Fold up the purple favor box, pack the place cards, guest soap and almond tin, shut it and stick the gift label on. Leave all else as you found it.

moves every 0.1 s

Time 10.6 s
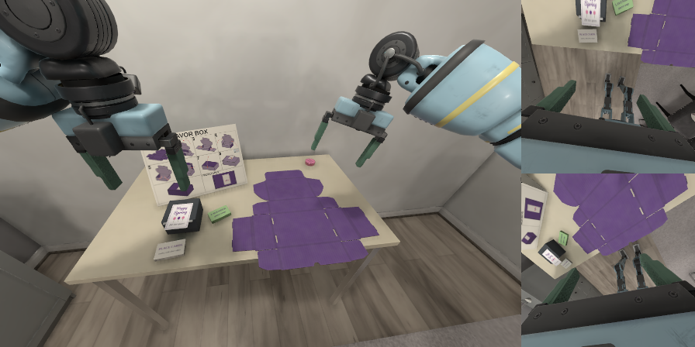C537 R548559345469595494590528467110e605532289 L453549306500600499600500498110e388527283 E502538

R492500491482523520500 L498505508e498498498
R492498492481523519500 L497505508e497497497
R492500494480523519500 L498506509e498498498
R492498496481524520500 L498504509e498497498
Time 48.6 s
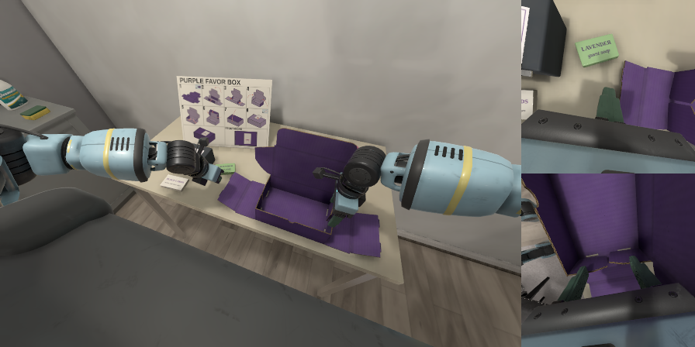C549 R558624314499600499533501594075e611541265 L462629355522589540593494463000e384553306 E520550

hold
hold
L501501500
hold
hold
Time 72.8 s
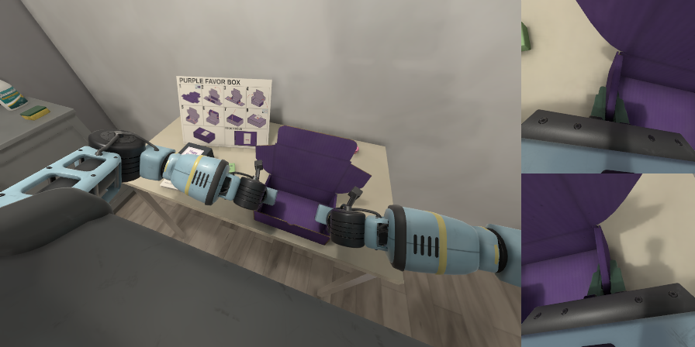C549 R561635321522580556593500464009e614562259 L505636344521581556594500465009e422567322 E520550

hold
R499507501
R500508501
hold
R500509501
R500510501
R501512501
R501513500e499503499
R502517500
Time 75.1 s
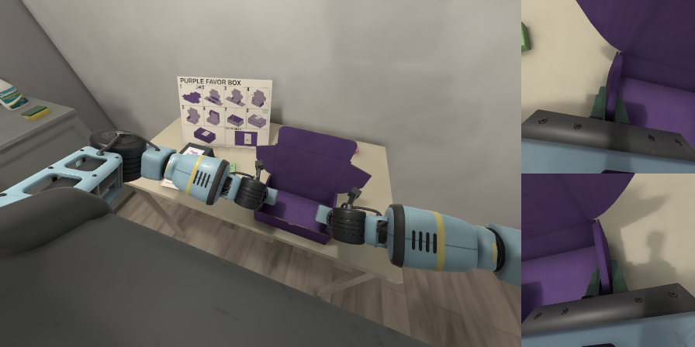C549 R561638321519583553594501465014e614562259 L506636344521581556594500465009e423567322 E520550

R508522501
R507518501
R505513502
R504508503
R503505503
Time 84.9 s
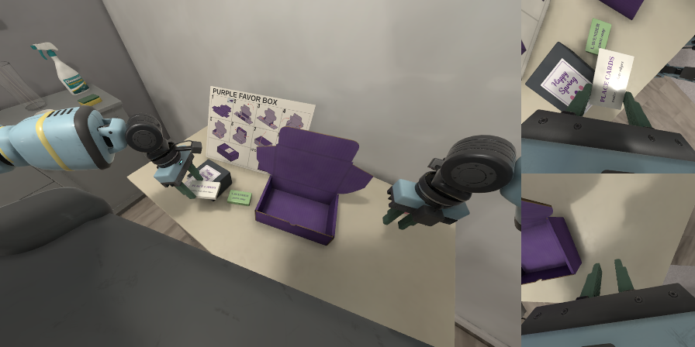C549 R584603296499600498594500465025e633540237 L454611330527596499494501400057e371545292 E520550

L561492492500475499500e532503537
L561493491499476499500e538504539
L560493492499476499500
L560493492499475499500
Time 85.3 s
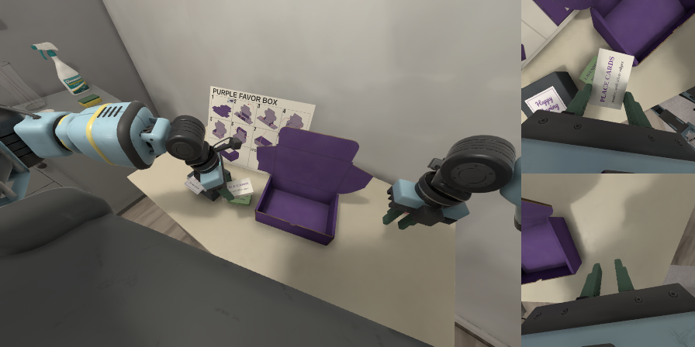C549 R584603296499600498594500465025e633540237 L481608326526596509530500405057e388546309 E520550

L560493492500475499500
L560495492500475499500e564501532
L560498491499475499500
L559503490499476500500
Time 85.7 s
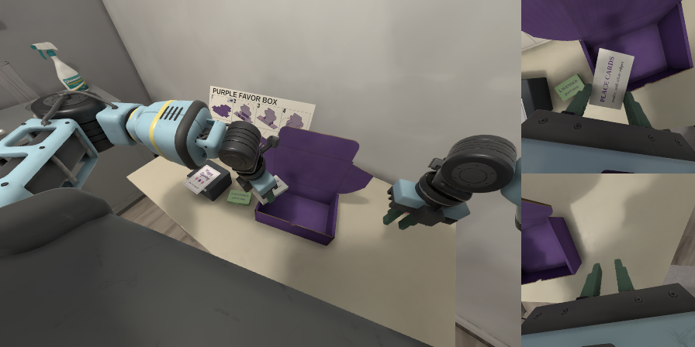C549 R584603296499600498594500465025e633540237 L507606323521596517563500422057e416547323 E520550

L559508490500476500500
L558512490500476499500e571511504
L558514489500476499500e570511497
L558515489500477499500e569512490
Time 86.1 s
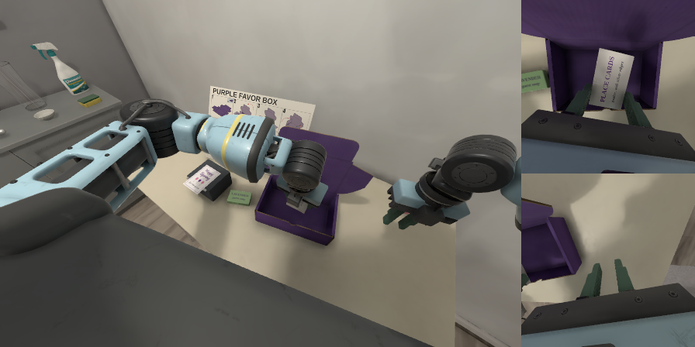C549 R584603296499600498594500465025e633540237 L533612319513596524587501450057e448552326 E520550

L553514489500478499500e563512485
L532508493500486500500
L510502498
L500500501
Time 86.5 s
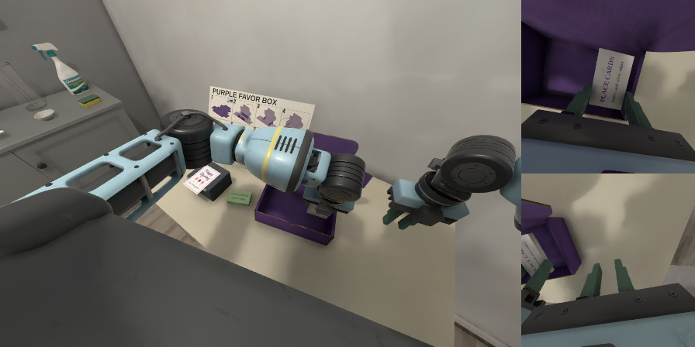C549 R584603296499600498594501465025e632540237 L544615316509596526594501465057e465555321 E520550

hold
L500504500
L501520499
L502538498
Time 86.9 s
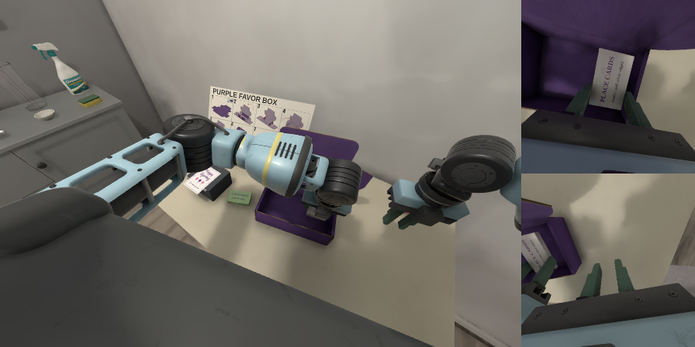C549 R584603296499600498594501465025e632540237 L544619316509596526594501465057e465558321 E520550

L501545499
L500543500500500499500e502521494
L500532500
L500520499500500500510
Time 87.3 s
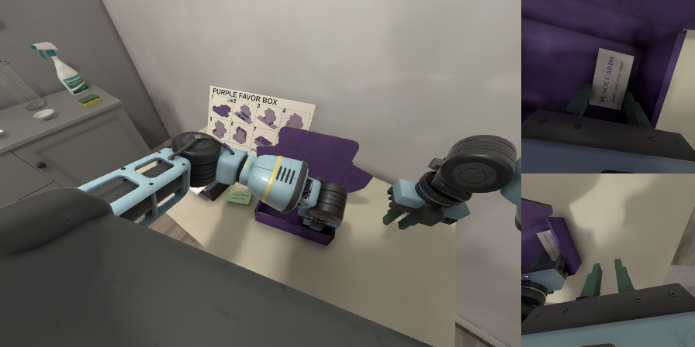C549 R584603296499600498594501465025e633540236 L545637316510596526594500465057e466567318 E520550

L500509499500500500508
hold
hold
L500498501
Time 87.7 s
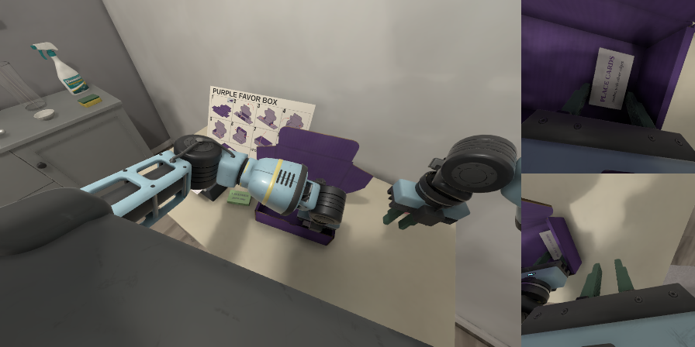C549 R584603296499600498594501465025e633540237 L545639316510596526594500465065e467568318 E520550

L500488501
L499475500
L497460501e496477508
L493451502500501500503e492471510
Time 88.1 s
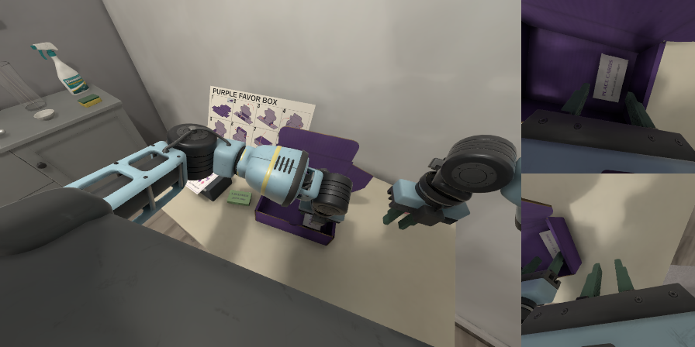C549 R584603296499600498594501465025e633540237 L544625316510596526594500465065e465563320 E520550

L482453504499508501500
L468463505497517503504
L457473507496524504500
L450481508496528504500
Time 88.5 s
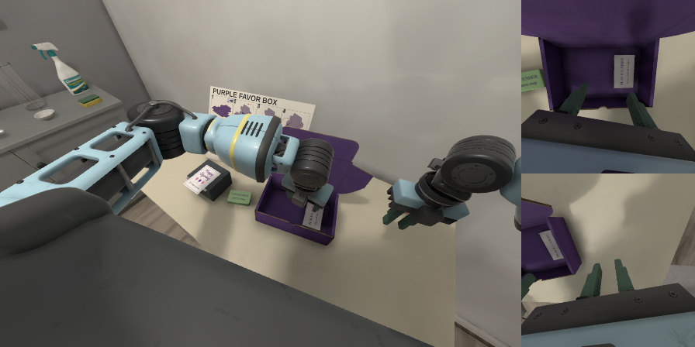C549 R584603296499600498594501465025e633540237 L529610319512597519580501440070e451552325 E520550

L447486509496530505500
L447489511495531505505e444486500
L449495514496530505500e448488496
L449501518497530506500
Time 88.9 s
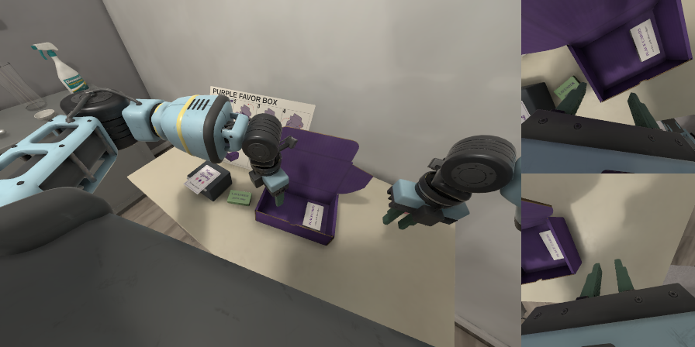C549 R584603296499600498594501465025e633540237 L506607324512599507545501411075e426547326 E520550

L450507522498530507500
L451512525499531507505
L455516527499531507500
L461521528499528507500
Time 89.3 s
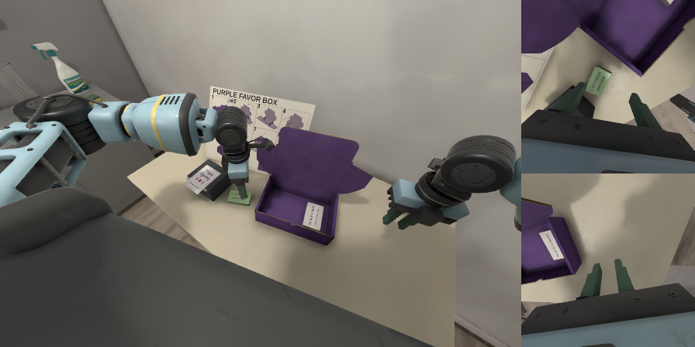C549 R584603296499600498594501465025e633540237 L485612335503600500501500400080e410547321 E520550

L475535522500520505500e494509497
L488546513500512503500e501515499
L496532505
L500511502501501500500
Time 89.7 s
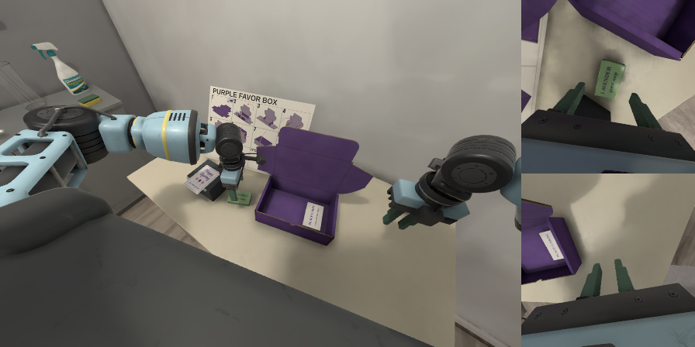C549 R584603296499600498594501465025e633540236 L480626339500600499485499401080e408552320 E520550

hold
L500500499
hold
hold
L500519499500501500496
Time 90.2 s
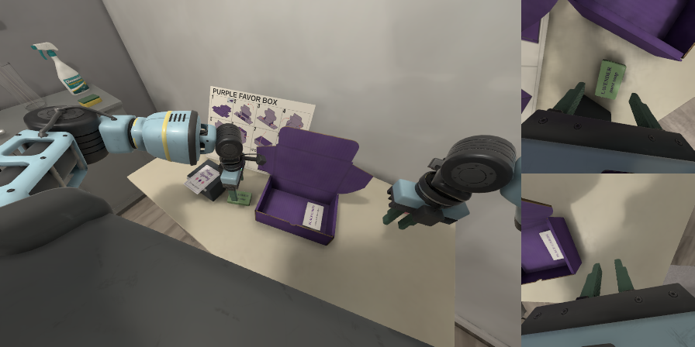C549 R584603296499600498594501465025e633540237 L480626340500600500485500401080e408553320 E520550

L501536498500503500500
L501534498500502500496
L501522500500500500496
L500511499500500500500
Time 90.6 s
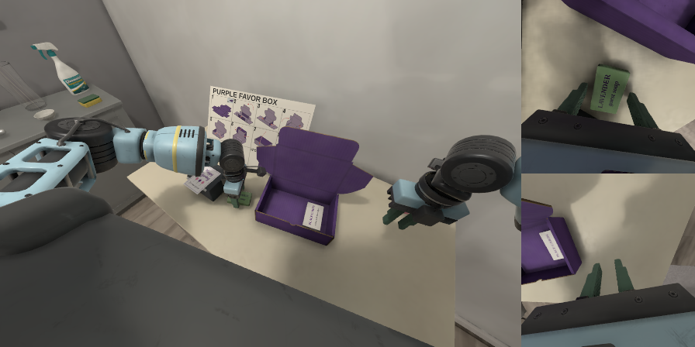C549 R584603296499600498594501465025e633540237 L480639339500600500483500401072e411559320 E520550

L500503500500500500496
L500500500
L500500500500500500496
hold
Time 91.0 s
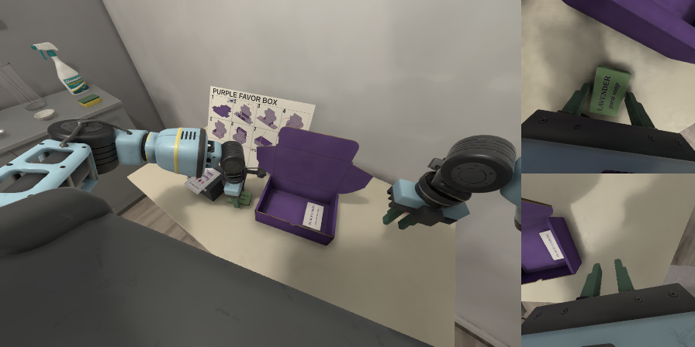C549 R584603296499600498594501465025e633540237 L480640339500600500483500401064e411560320 E520550

L500500500500500500496
hold
L500500500500500500496
hold
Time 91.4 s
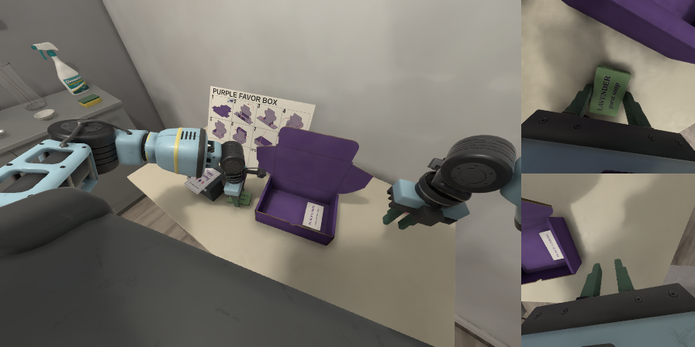C549 R584603296499600498594501465025e633540237 L480640339500600500483500401056e411560320 E520550

L500500500500500500496
hold
L500500500500500500496
hold
L500500500500500500496
hold
L500495500
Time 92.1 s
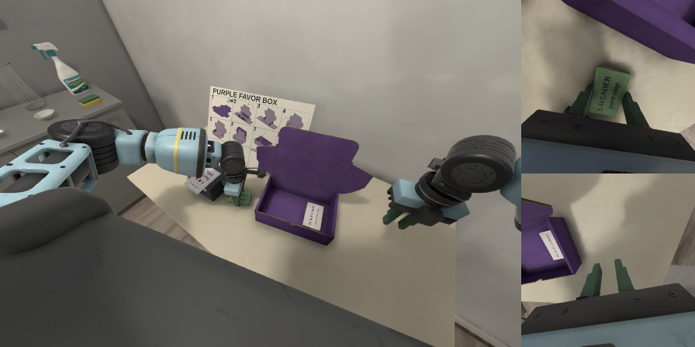C549 R584603296499600498594501465025e633540237 L480640339500600500483500401051e411560320 E520550

L500473500e495485501
L500450500e492474502
L501443496500498500500e491473501
L503450491500493500500e495479501
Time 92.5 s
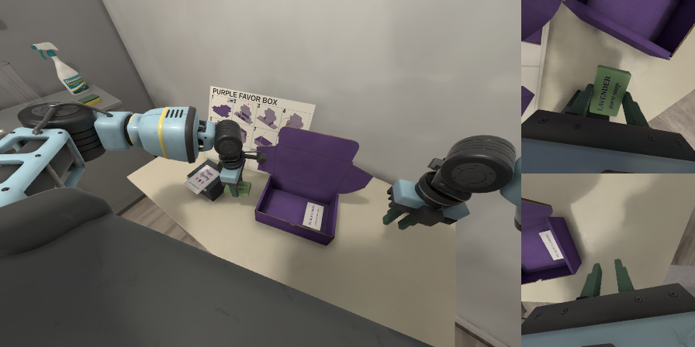C549 R584603296499600498594501465025e633540237 L481620338500600501486501401051e408551320 E520550

L507469485500484500500e500487501
L512487479499476500500
L519495479499472500500
L524497483500471500500
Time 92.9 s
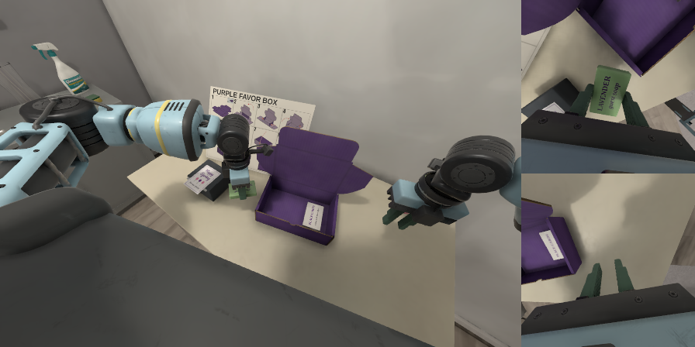C549 R584603296499600498594501465025e633540237 L487614330500600500522500403051e411548322 E520550

L529496488500470499500
L531497491499470499500e528501508
L530499494499471500500e530500507
L530500498500471500500
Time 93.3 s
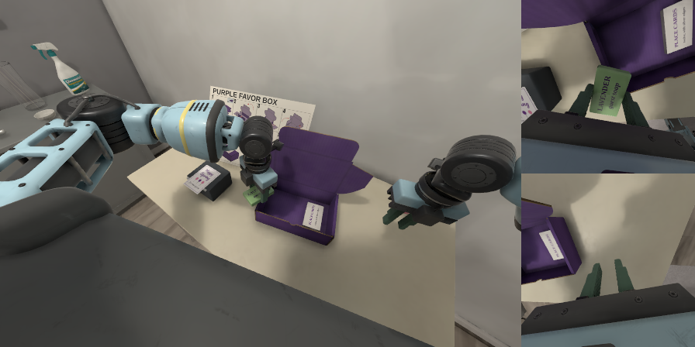C549 R584603296499600498594501465025e633540237 L500613326500600500563500422051e423549325 E520550

L530501504500471499500
L529503508500471499500
L529504511500471500500
L527505512500473500500
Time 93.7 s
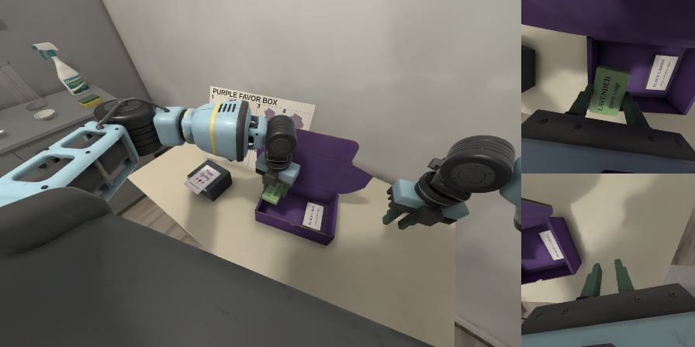C549 R584603296499600498594500465025e633540237 L513615330499600500590500456051e436552326 E520550

L516503507500484499500
L505501502501495499500
hold
L499500500500500500500
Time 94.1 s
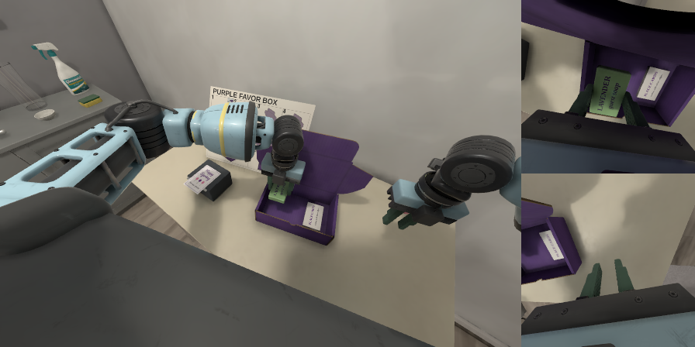C549 R584603296499600498594501465025e633540237 L516615331500600501594500465051e440553326 E520550

L500503500
L500520500e503507499
L500539500e504516498
L500547500e505522496
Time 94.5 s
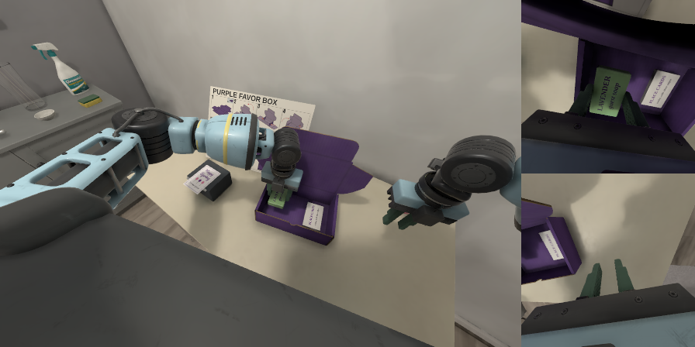C549 R584603296499600498594501465025e633540237 L516627331500600500594500465051e441556326 E520550

L500545500
L501533500
R502501501500498500507 L500521500500500500510
R510502506499487499500 L500509500500500500508
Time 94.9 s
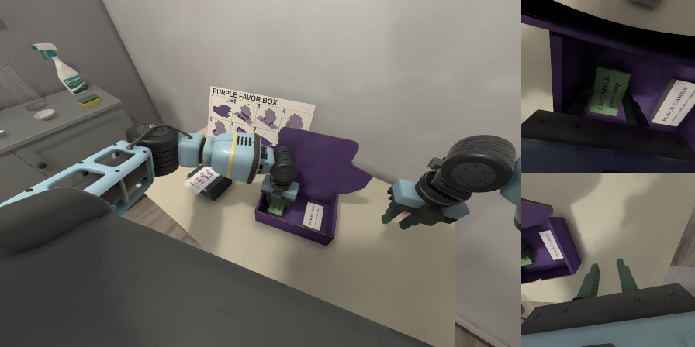C549 R585603297499600498595500469032e633540237 L516640332500600500594500465060e443565324 E520550

R518505512497476499505 L500500500
R521506515496471499500 L500488500
R521506516496471499507 L500475500
R522505515497470499500 L502460499e499478506
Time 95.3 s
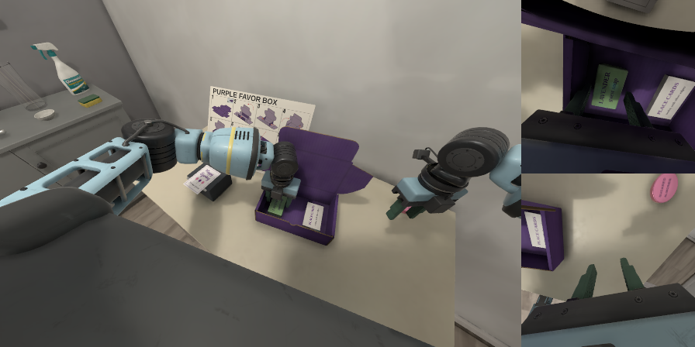C549 R594606303501600492599499511044e631541240 L516632331500600500594500465059e442562324 E520550

R522506514497470499506e495499509 L503450498e499473506
R522506515497470499500 L490452497e486475505
R522505516497470498506 L472463496e471480502
R521506515497470497500 L456475502e457486499
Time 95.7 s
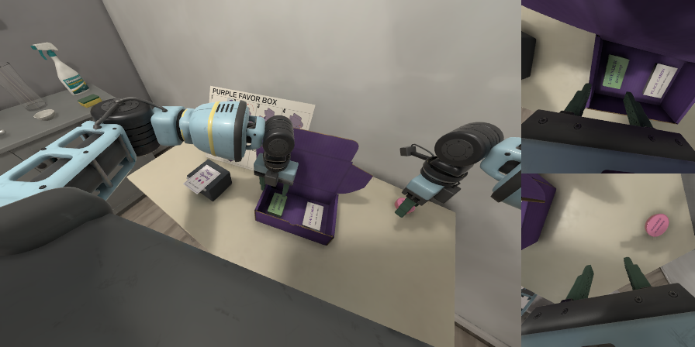C549 R604608310507599490584500554056e628542244 L509613330500600500594500465059e435552326 E520550

R520504515498470497506 L448482509e450488495
R521506514498470497500 L444486511
R522504515498470497506 L445485514
R522505515498470496500 L446486514500500501500
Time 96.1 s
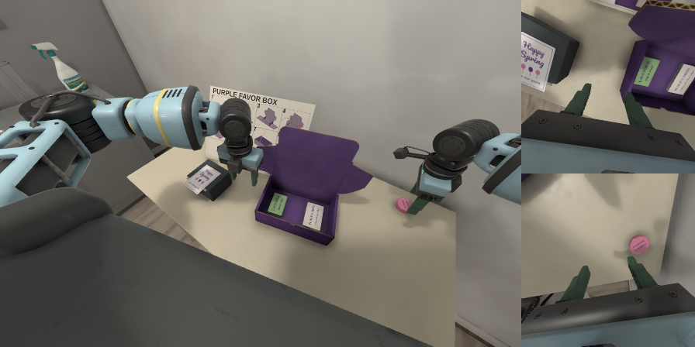C549 R613610317515599491552500586068e626542248 L485606335501600500594499465059e412547322 E520550

R522506515498470496506 L448487514
R521506515499470496500 L468492509
R521505515500470496506e498499503
R523505516500470496500e499498501
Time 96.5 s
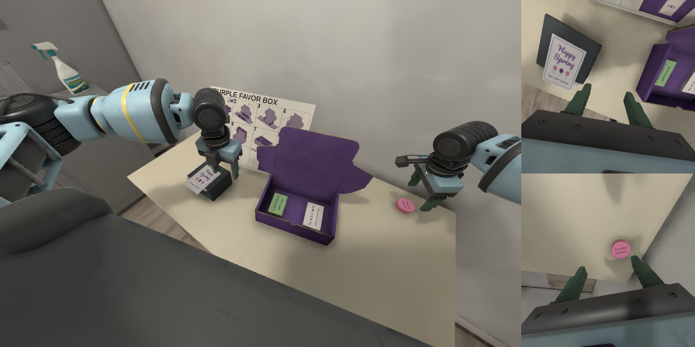C549 R623613323523597499509499600080e625543250 L474604338500600500594500465059e400546317 E520550

R523505516500470496506e500501500 L501501500
R520507514500470496500e501504499 Le500497500
R518510513500472496500e500505499
R514525509500480497500
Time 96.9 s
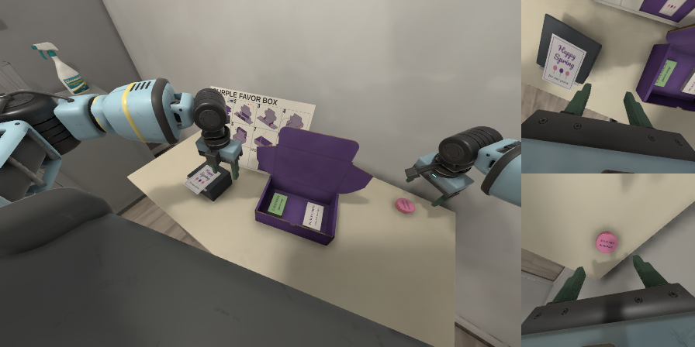C549 R631618330526596509467500594086e625544250 L474604338500600500594500465059e400545317 E520550

R510539506500489499500
R505528503
R501509501501499500503
hold
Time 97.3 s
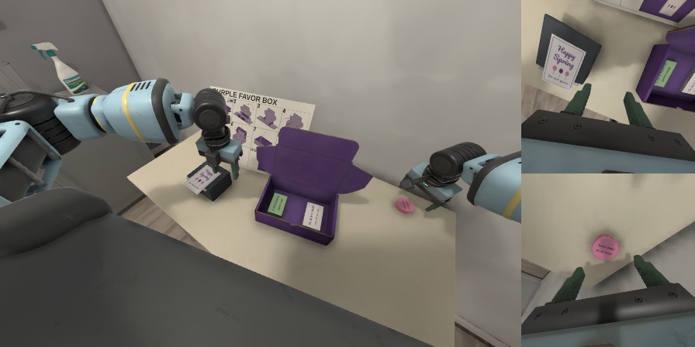C549 R633627331525596511461500592089e623550251 L474604338500600500594500465059e400545317 E520550

hold
R500500500
hold
hold
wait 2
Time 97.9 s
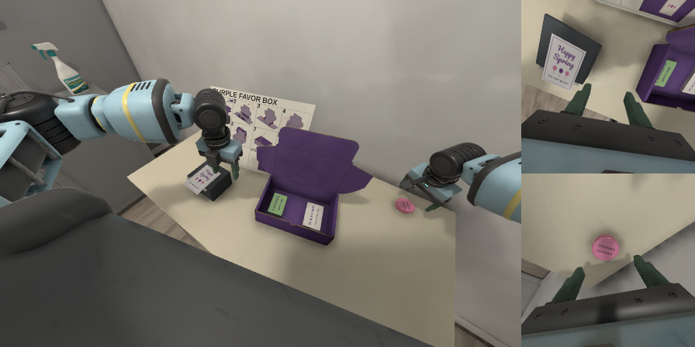C549 R633627331525596511461500592089e623550251 L474604338500600500594500465059e400545317 E520550

hold
R500499499
hold
hold
hold
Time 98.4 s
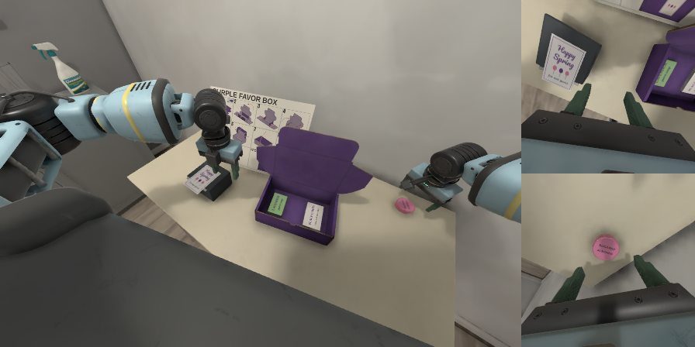C549 R633627330525596511461500592089e623550251 L474604338500600500594500465059e400545317 E520550

R498519500500500500496
R497535499
R498534498499500500496
R499520500
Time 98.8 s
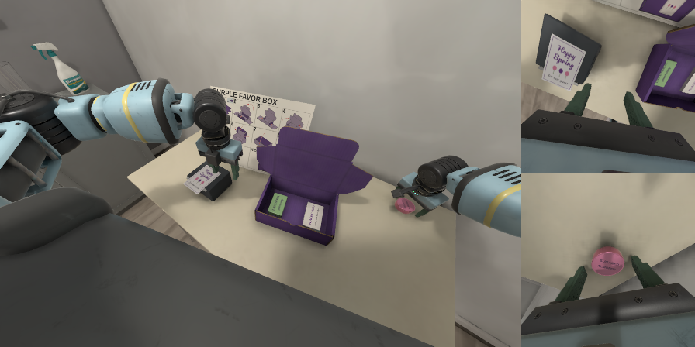C549 R632639330525596510461500592081e621556252 L474604338500600500594500465059e400545317 E520550

R499510500500500500496
hold
R500500500501500500496
hold
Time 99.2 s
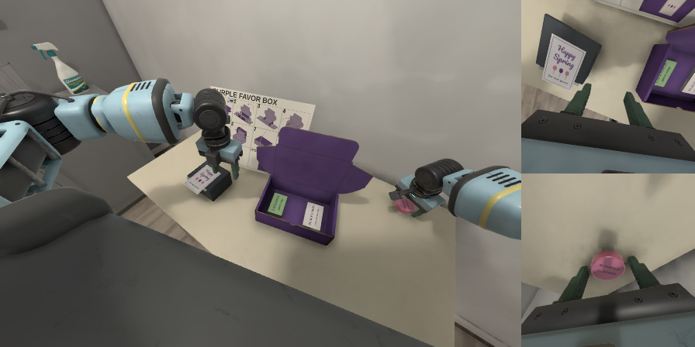C549 R632640330525596511461500592073e621557253 L474604338500600500594500465059e400545317 E520550

R500500500500500500496
R500500500
R500500500500500500496
hold
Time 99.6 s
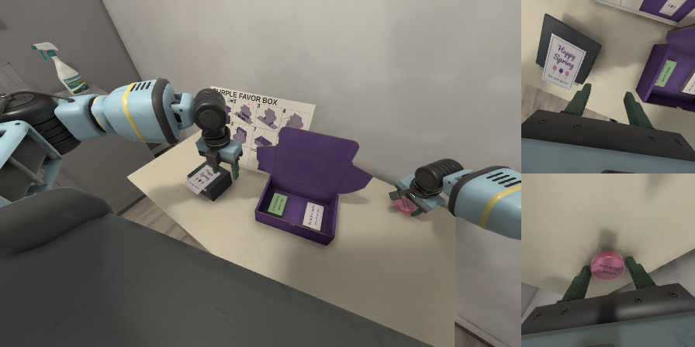C549 R632640330525596511461500592065e621557253 L474604338500600500594500465059e400545317 E520550

R500500500500500500496
hold
R500500500500500500496
hold
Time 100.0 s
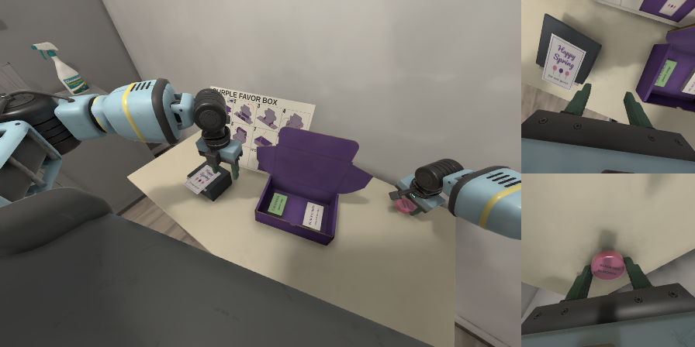C549 R632640330525596511461500592058e621557253 L474604338500600500594500465059e400545317 E520550

R500500500500500500496
hold
R500500500500500500496
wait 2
R500496500
R500473500e506482497
R498449499e512469492
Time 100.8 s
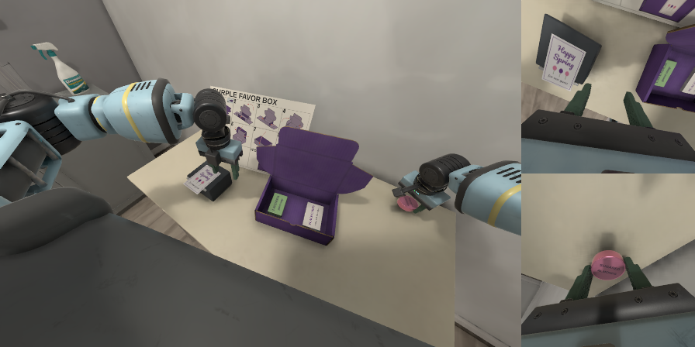C549 R632636330526596511461500592057e622554252 L474604338500600500594500465059e400545317 E520550

R489441492500502500500e514467487
R478450483499505500500e513473484
R466461475500508500500e512478484
R456477467500511501500e510486485
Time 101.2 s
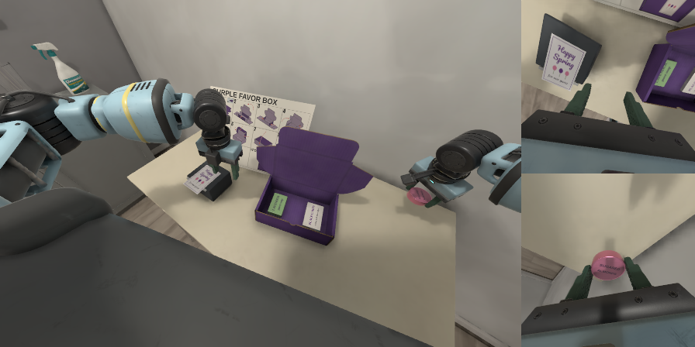C549 R620612321527596509469500595057e628542245 L473604338500600500594500465059e400545317 E520550

R451484463500512501500e507489488
R450486464499512501500
R447491468499512501500
R443493475500512501500
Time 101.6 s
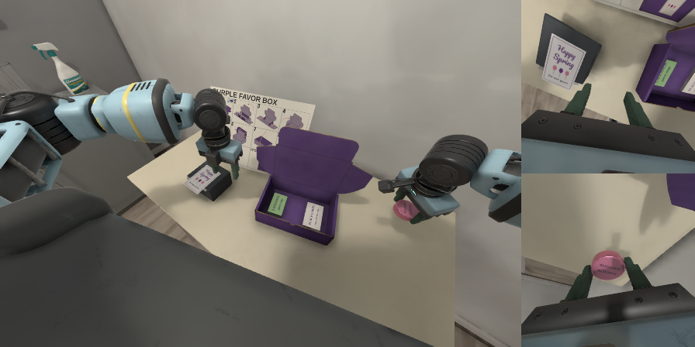C549 R599607307528596504487499599057e629539243 L474604338500600500594500465059e400545317 E520550

R440496483499512501500e483498526
R437499491499513500500e475499535
R436501497499513500500e468502540
R437504502500512501500e463505540
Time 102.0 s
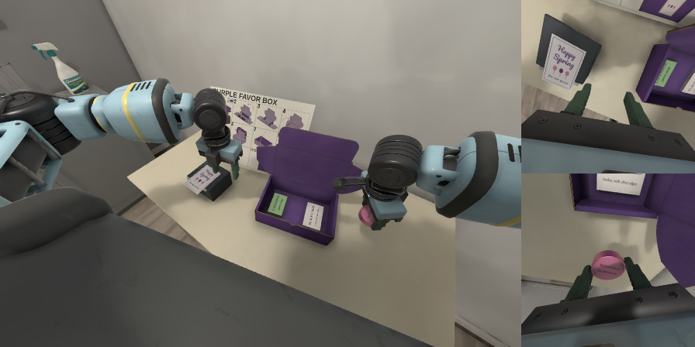C549 R572607303528596498506500600057e619538256 L474604338500600500594500465059e400545317 E520550

R440508511500511501500e458509539
R443510520500511501500e452511538
R445513527500512501500e448513535
R447514530500512500500e446514530
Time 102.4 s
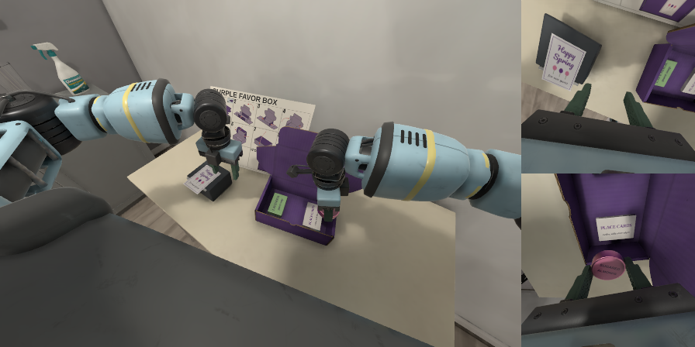C549 R549611310527596493521501598057e598543273 L474604338500600500594500465059e400545317 E520550

R448513531501511500500e443514525
R452513529501510500500e445514519
R471508518501506500500e465508510
R491503506
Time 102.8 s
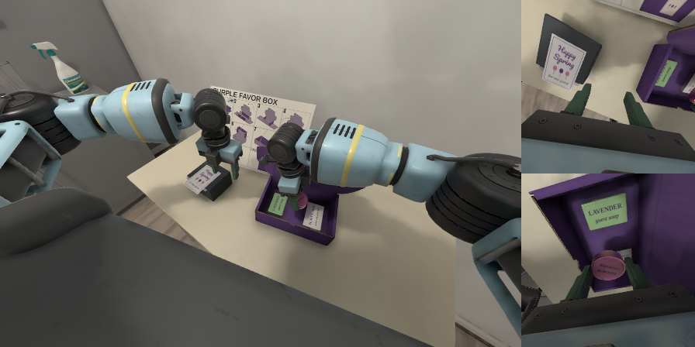C549 R530616321527596490535500594057e577548281 L474604338500600500594500465059e400545317 E520550

hold
hold
hold
hold
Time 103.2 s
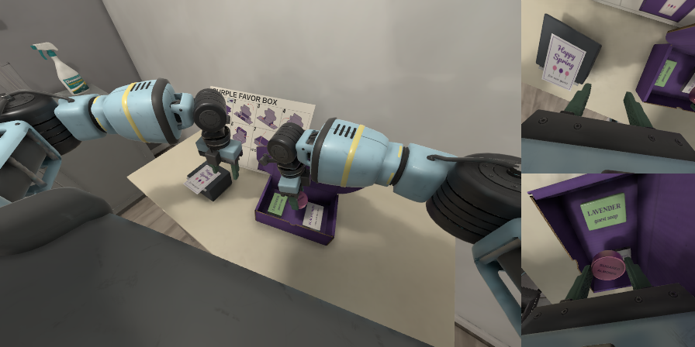C549 R530616322526596490535500594057e577548281 L474604338500600500594500465059e400545317 E520550

R501520500
R502540500
R501547500
R500543501
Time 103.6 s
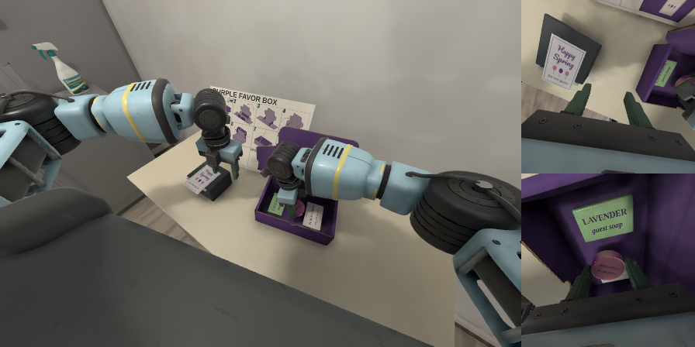C549 R530629322526596490535500594057e575556281 L474604338500600500594500465059e400545317 E520550

R500533500e493515498
R500520500501500500510
R500509500500500500508
hold
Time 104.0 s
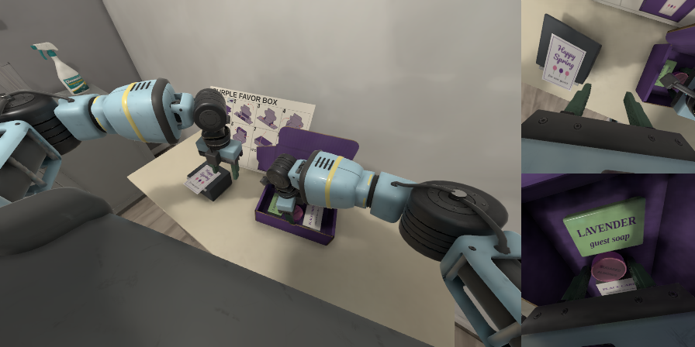C549 R531640322527596490535500594066e572562280 L474604338500600500594500465059e400545317 E520550

hold
R500498500 L501499500500502500497
R501488500 L505492499501512498500
R500475500 L510485497503523495495
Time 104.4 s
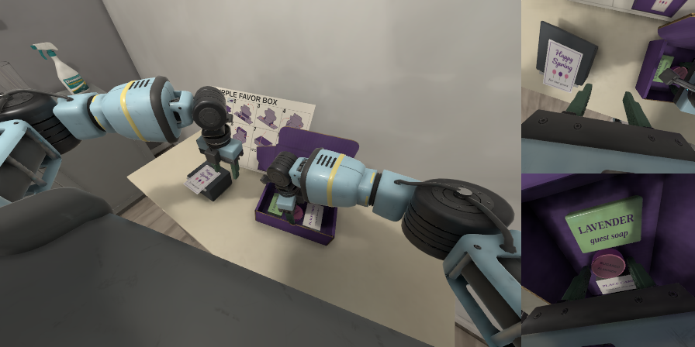C549 R531636321527596490535500594065e573560280 L475601338502600501589498454054e400544317 E520550

R500459500 L513482497503528494500
R502450499500500501497 L512483498503528494500
R513451494501500504500e530470496 L512483500503529494500
R525459488502500507496 L511484502502529495496
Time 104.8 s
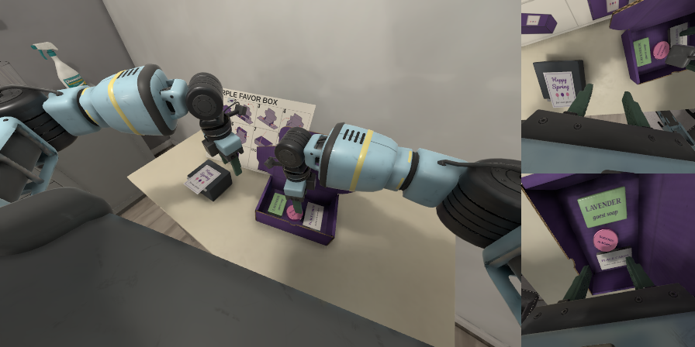C549 R533618320524597491534500594062e581550280 L480595337511599502564494424054e400543317 E520550

R536467483503500509500 L511485505503528495500
R543474479504500511496 L510486508503528495496e501495501
R546477478504500512500 L508487512503528494500e502495501
R546476479504500512496 L507488515503528494497
